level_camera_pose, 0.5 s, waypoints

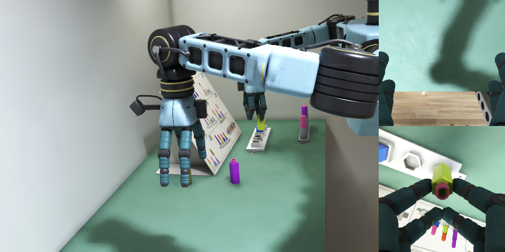R 182 465 1622, 0 100 -1, 15 -1 -99, 16, tips 19 -15 130, 19 17 131, -19 6 128, -19 -6 128. L -36 333 867, 0 100 0, 25 0 97, 112, tips 19 66 131, 19 -66 131, -19 -66 131, -19 66 131. Base. Camera 582, -2 29 96, 100 8 0
R546616656500600499515499401016t500500500i500500500m500500500r500500500 L491583467500600500525500597112t500500500i500500500m500500500r500500500 B500500500

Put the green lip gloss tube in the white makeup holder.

R545624669500600500526500404001t500510496i500484493m500494497r500506497
